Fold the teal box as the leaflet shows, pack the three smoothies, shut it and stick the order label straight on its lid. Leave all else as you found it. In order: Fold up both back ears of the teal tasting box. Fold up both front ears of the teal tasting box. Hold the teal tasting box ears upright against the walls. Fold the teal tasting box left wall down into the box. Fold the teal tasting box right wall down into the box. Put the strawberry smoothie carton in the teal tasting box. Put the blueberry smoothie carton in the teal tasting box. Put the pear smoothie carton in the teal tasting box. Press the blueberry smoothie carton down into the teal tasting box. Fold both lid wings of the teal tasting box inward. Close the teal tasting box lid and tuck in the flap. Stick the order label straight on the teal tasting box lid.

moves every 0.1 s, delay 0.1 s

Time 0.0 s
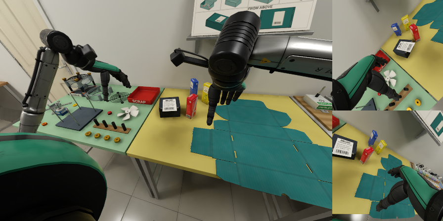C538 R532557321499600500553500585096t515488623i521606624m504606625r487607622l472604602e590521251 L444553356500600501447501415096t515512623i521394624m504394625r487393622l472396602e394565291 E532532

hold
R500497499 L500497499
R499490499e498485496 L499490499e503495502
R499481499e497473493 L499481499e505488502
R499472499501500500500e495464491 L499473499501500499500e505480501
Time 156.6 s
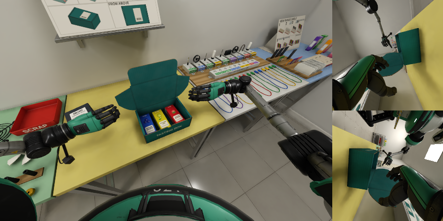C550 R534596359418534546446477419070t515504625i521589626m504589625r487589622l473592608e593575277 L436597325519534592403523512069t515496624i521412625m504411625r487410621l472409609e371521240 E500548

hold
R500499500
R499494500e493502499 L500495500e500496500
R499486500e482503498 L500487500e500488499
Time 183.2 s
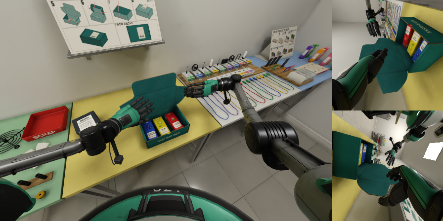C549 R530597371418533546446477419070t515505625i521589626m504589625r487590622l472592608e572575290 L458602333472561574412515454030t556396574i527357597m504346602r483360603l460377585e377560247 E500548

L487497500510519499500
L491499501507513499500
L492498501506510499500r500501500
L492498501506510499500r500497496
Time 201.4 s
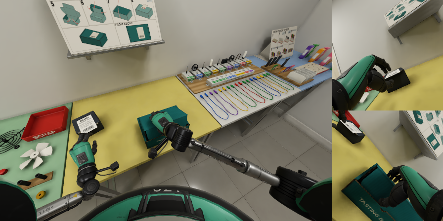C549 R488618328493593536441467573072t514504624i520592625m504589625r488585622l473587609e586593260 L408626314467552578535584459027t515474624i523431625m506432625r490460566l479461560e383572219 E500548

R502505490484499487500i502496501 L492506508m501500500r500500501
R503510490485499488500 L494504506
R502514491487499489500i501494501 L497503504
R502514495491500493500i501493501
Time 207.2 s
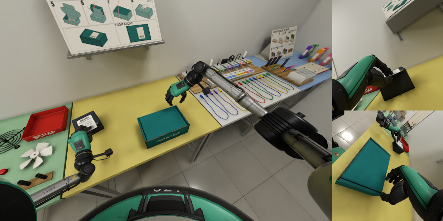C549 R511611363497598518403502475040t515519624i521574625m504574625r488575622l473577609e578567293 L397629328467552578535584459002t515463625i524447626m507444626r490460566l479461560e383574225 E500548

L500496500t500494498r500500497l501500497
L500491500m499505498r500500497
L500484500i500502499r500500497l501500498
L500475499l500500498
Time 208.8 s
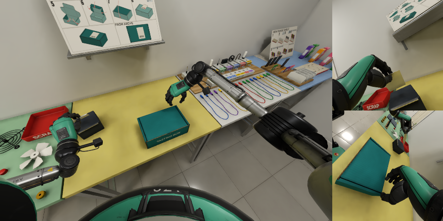C549 R511611363497598518403502475040t515519624i521574625m504574625r488575622l473577609e578567293 L397603328467553578535584459000t515460624i524448625m506448625r490459559l479460554e372551230 E500548

R500498497t500506500i500494500m500495500r500494500l500494500 L533491504500502500500
Rt500505499i500498499m500499499r500494500l500494500 L545489506500504500500
Rt500499500i500497500m500497500r500498500l500498500 L554488507500505500500
Rt500502500i500496500m500495500r500496500l500496500 L558490508500505500500e524547501
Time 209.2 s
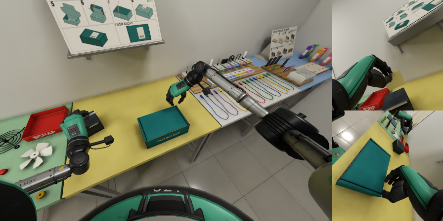C549 R511610362497598518403502475024t515528624i521566625m504567625r488566622l473568609e578567293 L411600330469553579534584457000t515460624i524448625m506448625r490459559l479460554e376561227 E500548

Rr500498500 L560493509501505500500t500496499m500501500e529548506
Rt500503500 L560497510501505500500e534547510
Ri500498500 L560499510500506500500e537543512
Rt500508498i500495499m500497499 L560500511500506500500e539539515
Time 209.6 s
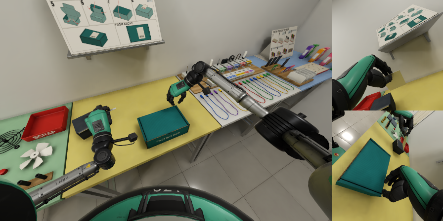C549 R511610362497598518403502475018t515530624i521562625m504562625r488563622l473565609e578567292 L435597333474552581532584456000t515460624i524448625m506447626r490459559l479460554e387580229 E500548

R500500500t500499500i500499500m500499500 L561500511500506500500e540534517
Rt500504499i500498499 L560500510500505500500e542530519
Rt500498502i500503501m500502501 L560502509500505500500e542525519
Rt500499501 L560503509500506500500
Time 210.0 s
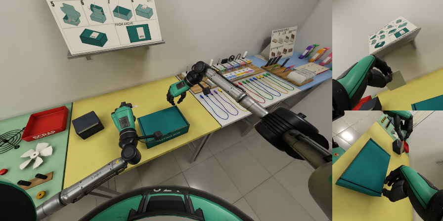C549 R511610362497598518403502475013t515533623i521559625m504561625r488563622l473565609e578567293 L459597338479552582528584454000t515460624i524447625m506447626r490459559l479460554e404594236 E500548

Rm500501500 L560505508500506500500
Ri500501500 L559507507500505500500
L559509506500505499500
L556510505500505499500e539507516
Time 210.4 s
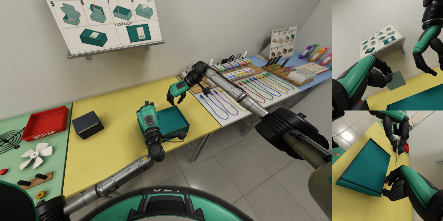C549 R511610362497598518403502475016t515531624i521562626m504562625r488563622l473565609e578567293 L480599341484552584525584452000t515460624i524447625m506447626r490459559l479460554e421602243 E500548

L541517501500504500500
L524525497
L511529493
L507527489500501499500t500497499
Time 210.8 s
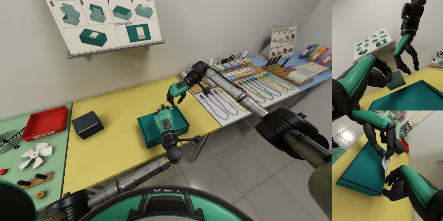C549 R511610362497598518403501475016t515531624i521562625m504562625r488563622l473565609e578567292 L497606342487552584523584451000t515460624i524447625m506447626r490459559l479460554e433604247 E500548

L505524488i500501500r500500501l500500501
L504521488m500502499
L504518490
L503515492
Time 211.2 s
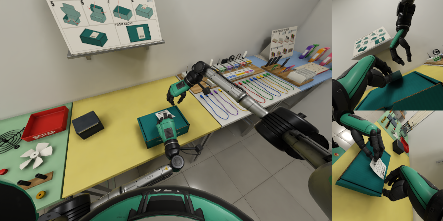C549 R511610362497598518403502475016t515531624i521562625m504562625r488563622l473565609e578567293 L500617337488552585523584451000t515460624i524447625m506447625r490459560l478460554e435605245 E500548

L503511494
L502507496
L501504498
hold
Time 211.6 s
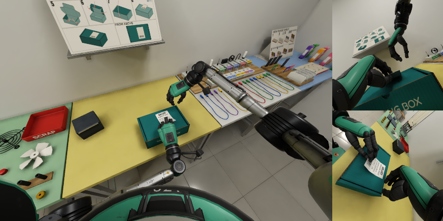C549 R511610362497598518403502475016t515531624i521562625m504562625r488563622l473565609e578567293 L501621335489552584523584451000t515460624i524447625m506447625r490459560l478460554e437605243 E500548

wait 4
R500499500
hold
hold
R493500497
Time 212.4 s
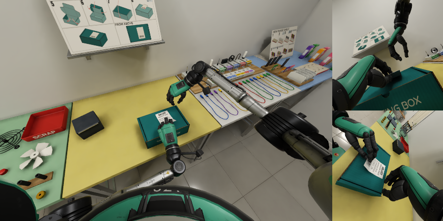C549 R511610362497598518403502475016t515531624i521562625m504562625r488563622l473565609e578567293 L501621335489552584523584451000t515460624i524447625m506447625r490459560l478460554e437605243 E500548

R486501494
R473505490
R465508487
R462513485
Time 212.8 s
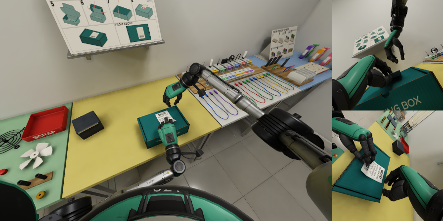C549 R504612360497598518403501475016t515531624i521562625m504562625r488563622l473565609e576568293 L501621335488552584523584451000t515460624i524447625m506447625r490459560l478460554e436605243 E500548

R468516486
R476519488
R484520491
R492518494
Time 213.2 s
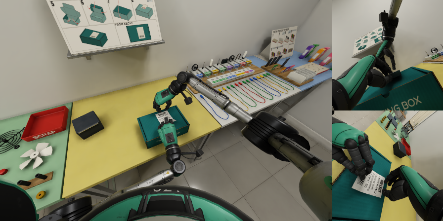C549 R493618355497598517403502475016t515531624i521562625m504562625r488563622l473565609e571572292 L501621335489552584523584451000t515460624i524447625m506447625r490459560l478460554e437605243 E500548

R497514497
R500508499
R501506500
L499500500500501500500
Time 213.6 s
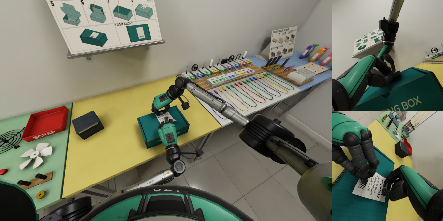C549 R491622353497598518403501475016t515531624i521561625m504562625r488563622l473565609e569574291 L501621335489552584523584451000t515460624i524447625m506447625r490459560l478460554e437605243 E500548

L498500500500503500500
L497500499500503500500
Ri500502501 L497500499500503500500
Lt500496498i499503499
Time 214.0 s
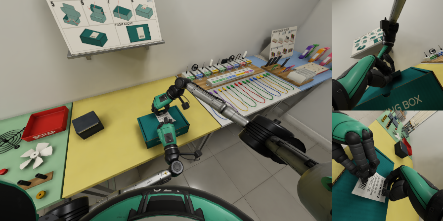C549 R491622353496598518403501475016t515531624i521561625m504562625r488563622l473565609e569574291 L501621335491552585522584450000t516460624i524447625m506447625r490459560l478460554e434605243 E500548

Lt499497499
Lt500499500i500501500m500501500
Ri501503501 Lt500501500i500499500m500499500
Lt500501500i500498500m500498500
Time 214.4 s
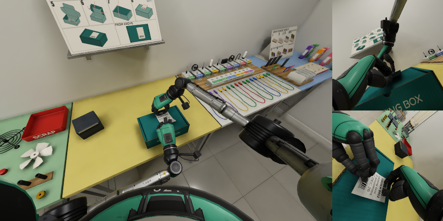C549 R491622353496598517403501475016t515531624i521561625m504562625r488563622l473565609e569574291 L501621335492552585521584450000t517461624i524447625m506447625r490459560l478460554e433605243 E500548

Lt499502500i500497500m500497500
Lt499503500i500497500m500497500
Ri500504501 Lt498507500i500494500m500493500r500500501l500500501
Lt498508500i500493500m500493500r500501503l501501502
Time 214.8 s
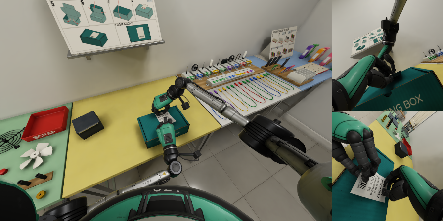C549 R491622354496598518403501475016t515531624i521561625m504562625r488563622l473565609e569574291 L500621334492552585521584450004t518463624i524444625m506444625r490459560l478460555e433605243 E500548

Lt497508500r500502503l501502503
Lt497506500r500501503l501501503
Lt497504500r500500502
Lt497502500r500500502l500500502
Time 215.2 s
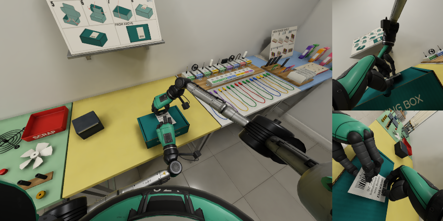C549 R491622353496598517403501475016t515531624i521562625m504562625r488563622l473565609e569574291 L500621335492552585521584450019t516472624i524438625m506438625r490460564l479461558e433605243 E500548

Ri500504501 Lt497500500r500500502
L501500496
L503499492t497500499i500499500m500499500
Ri501505501 L506499485t497500499
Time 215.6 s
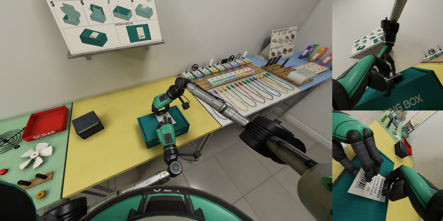C549 R491622353496598517403501475016t515531624i521562625m504562625r488563622l473565609e569574291 L500621334492552585521584450020t515473625i524438625m506438626r490460566l478461559e433605243 E500548

Ri501505502 L507497478t500502500i500496500m500496500
L501495470t502500500
R501504500 L491491466t502502501i500496501m500496500
R502500499 L471488469t501502500i500497500m500497500e464494482
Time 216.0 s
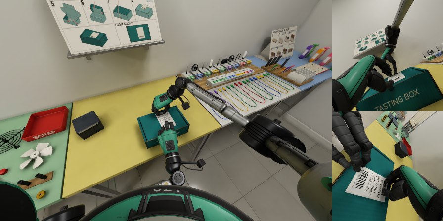C549 R491622354496598518403501475016t515531624i521562626m504562625r488563622l473565609e569574291 L502619324492552585521584450024t514473624i524434625m506434625r490460566l478461559e433605239 E500548

R503495495 L454486475i500497500m500497500e450487484
R507495485 L441484482500500500500t500504500i500496500m500496500
R510498476i500499499 L438483485t500502500i500498500m500498500
R511506477i499497499 L440482488t500504500i500496500m500496500
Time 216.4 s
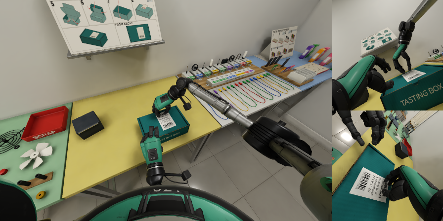C549 R493621350497598518403501475018t515531624i522566627m504562625r488563622l473565609e572575290 L484614314493553585521584450032t515477624i524430625m506430626r490460566l478461560e416601231 E500548

R507510486i499497499 L445483490t500502500i500498500m500498500
R502508495 L458487493t500503500i500497500m500497500
R501504499i500499500 L471493497
R502499499 L486497499
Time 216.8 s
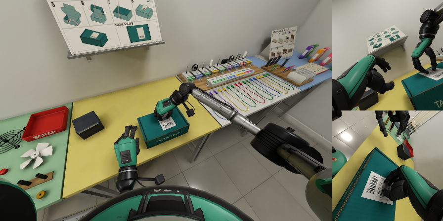C549 R495623345496598518403501475016t515531624i520562625m504562625r488563622l473565609e577577287 L464608310493552585521584450038t514479624i524427625m506426626r490460566l478461560e395588227 E500548

R504494495
R508494485i501500500e515498495
R511497476
R510506478 L500499500
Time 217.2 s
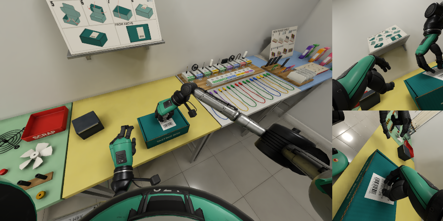C549 R497621341497598518403502475016t515531624i521562626m504562625r488563622l473565609e580577285 L462607310493552585521584450039t514480624i524426625m506426626r490460566l478461560e392585226 E500548

R506510486
R502508495
R501503499i500501500
R501497500
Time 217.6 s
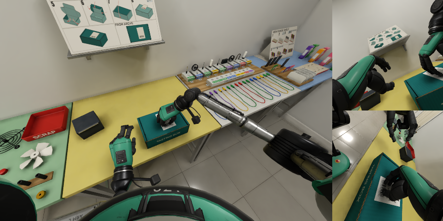C549 R499623336497598518403501475015t515531624i521561625m504562625r488563622l473565609e585578282 L462607310493552585521584450039t514480624i524426625m506426626r490460566l478461560e392585227 E500548

R502489501
R504477502
R508468504t500499500i500501500m500501500r500501500l500501500
R513467506
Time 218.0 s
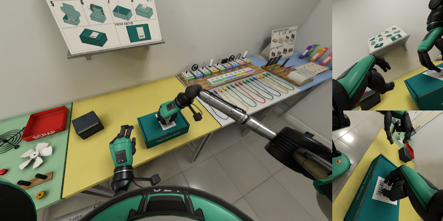C549 R500618336497598518403502475016t515531624i521562625m504562625r488563622l473565609e586576282 L462607310492552585521584450039t514480624i524426625m506426626r490460566l478461560e392585227 E500548

R517471508499500501500t500497500i500503500m500503500r500503500l500503500
R523475511499500502500
R528477513499500503500t500497500m500503500r500502500l500503500
R534479515499500503500t500496500i500504500m500504500r500504500l500504500
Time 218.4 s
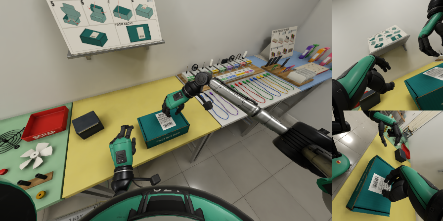C549 R508606340495598517403500475022t515529624i521565625m504565625r488566622l473568609e590572283 L462607310493552585521584450039t514480624i524426625m506426626r490460566l478461560e392585227 E500548

R539481518499500504500t500498500i500502500m500502500r500502500l500503500
R545484520498500504500t500494500i500507500m500506500r500507500l500506500
R549487522498500505500t500497500i500502500m500502500r500502500l500502500
R552490524498500505500t500493500i500507500m500507500r500507500l500506500
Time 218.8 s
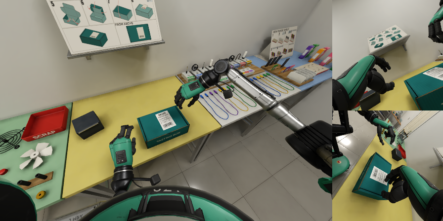C549 R524599347490598515403494475032t515524624i521570625m504570625r488571622l473573610e596568282 L462607310493552585521584450039t514480624i524426625m506426626r490460566l478461560e392585227 E500548

R552493523499500505500t500498500i500502500m500502500r500502500l500502500
R542496519499500504500t500493500i500507500m500507500r500507500l500507500
R529499513499500503500t500494500i500506500m500506500r500505500l499506500
R514500506m500505500
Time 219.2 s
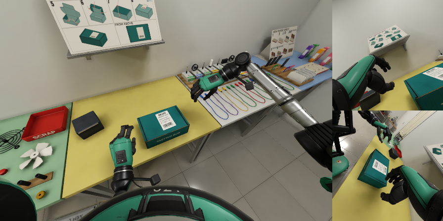C549 R540596355483598514404487475040t515520624i521574625m504574625r488575622l473577610e598565281 L462607310493552585521584450039t514480624i524426625m506426626r490460566l478461560e392585227 E500548

Rr500502500
hold
R499500500
hold
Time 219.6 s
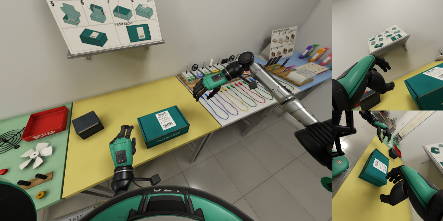C549 R544596356482597513404486475050t515515624i521579625m504579625r487580622l472582610e599565281 L462607310493552585521584450039t514480624i524426625m506426626r490460566l478461560e392585227 E500548

L500500500
hold
hold
hold
